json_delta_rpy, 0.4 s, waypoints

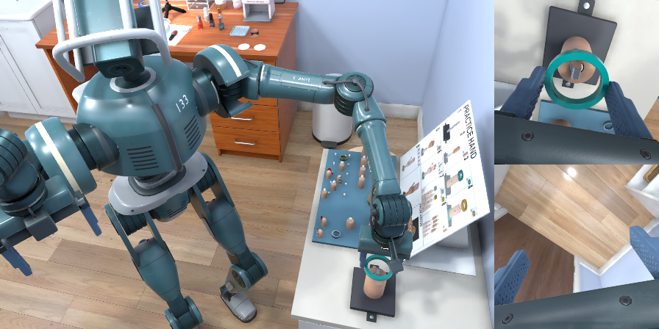R 306 -282 490, 0 0 -100, 0 100 0, 110. L 541 283 136, 0 -1 -100, -78 -63 0, 66. Base. Camera 837 -217 1036, -61 36 -70, 59 80 -10

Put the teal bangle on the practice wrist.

{"right": {"position": {"x": 0.1, "y": 0.0, "z": 0.0}}, "left": {"position": {"x": 0.3, "y": 0.0, "z": -49.1}, "grip": 0.54}}
